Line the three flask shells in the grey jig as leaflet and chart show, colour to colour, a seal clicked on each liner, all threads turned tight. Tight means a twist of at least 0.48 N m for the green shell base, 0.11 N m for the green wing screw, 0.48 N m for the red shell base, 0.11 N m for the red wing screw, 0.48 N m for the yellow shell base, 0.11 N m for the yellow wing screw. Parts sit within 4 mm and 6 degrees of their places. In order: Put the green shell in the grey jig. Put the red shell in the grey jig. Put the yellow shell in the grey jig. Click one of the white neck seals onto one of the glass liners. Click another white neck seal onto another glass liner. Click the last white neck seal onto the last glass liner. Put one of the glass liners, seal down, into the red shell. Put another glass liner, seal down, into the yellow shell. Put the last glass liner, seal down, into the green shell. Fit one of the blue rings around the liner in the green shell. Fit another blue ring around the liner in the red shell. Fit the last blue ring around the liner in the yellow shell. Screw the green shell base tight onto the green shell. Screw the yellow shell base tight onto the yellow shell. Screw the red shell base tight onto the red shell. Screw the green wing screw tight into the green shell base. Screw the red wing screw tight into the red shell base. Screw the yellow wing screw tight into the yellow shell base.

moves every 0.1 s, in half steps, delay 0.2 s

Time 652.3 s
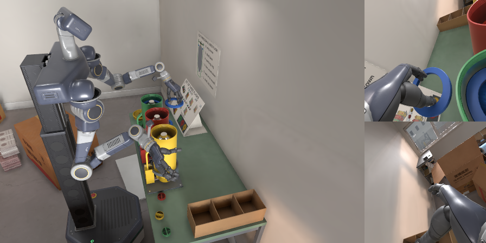C535 R501687444595531495493505400096t516474615i521620615m504620616r488620613l472616594e389709455 L488710614500600498414501551057t518480628i523406627m507409627r490460566l478461559e394684626

L480426405499512498500i503480494
L464432405500514500500t508563476m493453485e517482506
L450438404500514500500e516482507
L440450403500514500500t507563476
L434462404500514500500t507562476i504480494m492453485
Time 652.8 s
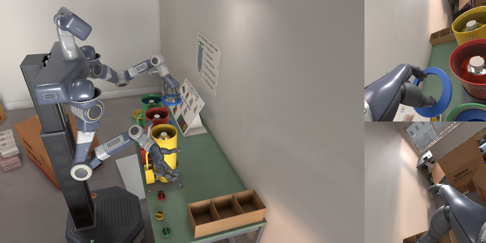C535 R501687444595531495493506400096t516474615i521620615m504620616r488620613l472616594e389709455 L483690588501600499421501561057t518480628i522407627m506409627r490460566l478461559e401679627

L433476412501512502500t506562476
L437494421501512502500t505562476
L451516441501510502500t505562477
L468536461t504562477e484524489
L482530481i505480495
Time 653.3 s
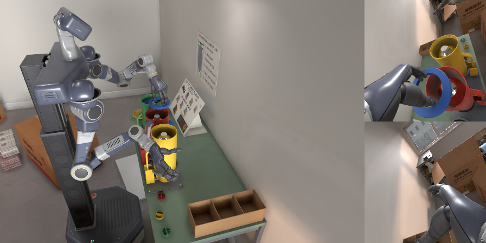C535 R501687443595531495493506400096t516474615i521620615m504620616r488620613l472616594e389709455 L466684565501600500429500570058t517481628i522407626m506409627r490460566l478461559e404679626

L491512493500502500500i505481495
Lt505562477
hold
L500498500t506562477
Li506480494
